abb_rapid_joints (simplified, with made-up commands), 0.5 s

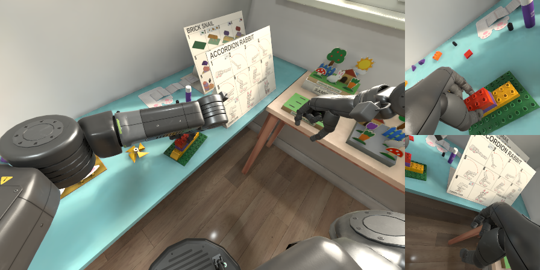R joints 45 138 -52 135 112 -25 6, 298 -439 934, 0 1 -100, 100 0 0, 28, tips 15 17 124, 15 76 125, 6 44 74, -10 40 66, -21 39 60. L joints 92 -14 -96 74 54 -104 121, 486 -132 802, 0 -1 -100, -82 -57 0, 14, tips 16 -26 124, 15 -65 125, 7 -45 62, -10 -43 56, -22 -42 51. Torso joints 194. Base. Camera 138 -34 1271, 56 -28 -78, -38 -92 5
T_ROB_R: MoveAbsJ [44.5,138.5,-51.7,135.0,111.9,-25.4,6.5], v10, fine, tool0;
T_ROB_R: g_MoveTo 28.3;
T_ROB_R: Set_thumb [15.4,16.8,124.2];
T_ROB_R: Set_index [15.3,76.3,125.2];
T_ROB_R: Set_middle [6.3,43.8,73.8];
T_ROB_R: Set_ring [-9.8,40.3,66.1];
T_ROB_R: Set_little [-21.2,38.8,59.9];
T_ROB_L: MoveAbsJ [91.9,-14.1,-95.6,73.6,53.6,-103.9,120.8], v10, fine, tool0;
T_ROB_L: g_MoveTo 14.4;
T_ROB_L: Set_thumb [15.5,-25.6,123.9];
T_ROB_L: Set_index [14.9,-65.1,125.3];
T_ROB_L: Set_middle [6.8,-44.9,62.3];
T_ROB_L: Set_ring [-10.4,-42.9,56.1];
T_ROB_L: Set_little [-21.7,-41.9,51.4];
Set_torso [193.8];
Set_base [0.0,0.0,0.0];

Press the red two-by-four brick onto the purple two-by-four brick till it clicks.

T_ROB_R: MoveAbsJ [44.7,138.3,-51.6,134.8,112.1,-25.7,6.3], v10, fine, tool0;
T_ROB_R: Set_thumb [15.5,16.9,124.3];
T_ROB_R: Set_index [14.9,76.8,125.2];
T_ROB_R: Set_middle [6.3,43.8,73.9];
T_ROB_R: Set_ring [-9.9,40.4,65.7];
T_ROB_R: Set_little [-20.9,38.8,59.9];
T_ROB_L: MoveAbsJ [91.2,-14.2,-96.0,73.4,53.3,-103.6,120.8], v20, fine, tool0;
T_ROB_L: g_MoveTo 0.1;
T_ROB_L: Set_thumb [20.2,-64.6,107.0];
T_ROB_L: Set_index [23.2,-25.9,105.3];
T_ROB_L: Set_middle [6.7,-44.5,62.7];
T_ROB_L: Set_ring [-10.7,-43.2,56.0];
T_ROB_L: Set_little [-21.9,-41.8,51.8];
Set_torso [192.9];
Set_base [0.0,-0.2,0.0];
